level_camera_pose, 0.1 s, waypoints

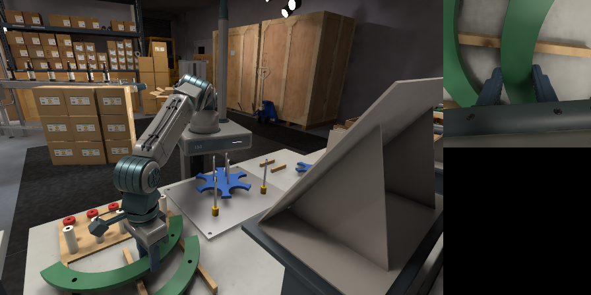R -161 435 391, 1 100 0, -74 0 67, 38. Base. Camera 470, 1 36 93, 100 -2 0
R460609348501600500426500567038 B500500500

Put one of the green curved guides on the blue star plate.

R460599349499600499425500566028
